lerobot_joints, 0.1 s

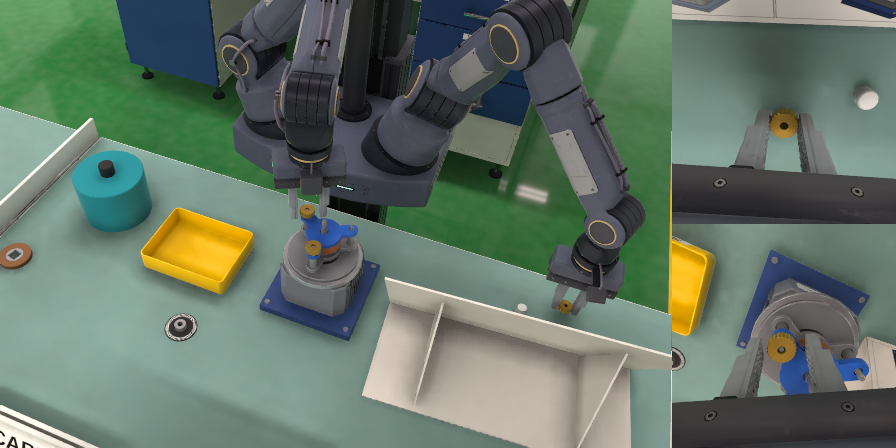R joints -77 58 -64 82 33 77 166, 419 75 176, 0 0 -100, -47 88 0, 36. L joints 10 31 -53 98 18 46 -65, 326 535 30, 0 0 -100, 1 -100 0, 24. Torso joints 478. Base. Camera 1066 335 916, -64 -21 -74, -36 93 4
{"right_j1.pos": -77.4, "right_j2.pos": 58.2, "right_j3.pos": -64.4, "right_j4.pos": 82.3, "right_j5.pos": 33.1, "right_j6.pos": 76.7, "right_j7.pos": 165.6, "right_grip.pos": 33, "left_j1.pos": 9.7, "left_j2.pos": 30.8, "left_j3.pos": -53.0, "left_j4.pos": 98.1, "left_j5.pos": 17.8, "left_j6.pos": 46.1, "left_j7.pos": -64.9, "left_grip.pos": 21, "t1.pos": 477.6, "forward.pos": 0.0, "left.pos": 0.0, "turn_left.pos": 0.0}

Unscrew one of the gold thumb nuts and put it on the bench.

{"right_j1.pos": -77.5, "right_j2.pos": 58.2, "right_j3.pos": -64.3, "right_j4.pos": 82.4, "right_j5.pos": 33.0, "right_j6.pos": 76.6, "right_j7.pos": 165.6, "right_grip.pos": 0, "left_j1.pos": 11.4, "left_j2.pos": 32.0, "left_j3.pos": -51.6, "left_j4.pos": 98.7, "left_j5.pos": 19.5, "left_j6.pos": 44.0, "left_j7.pos": -66.3, "left_grip.pos": 32, "t1.pos": 477.4, "forward.pos": 0.0, "left.pos": 0.0, "turn_left.pos": 0.0}
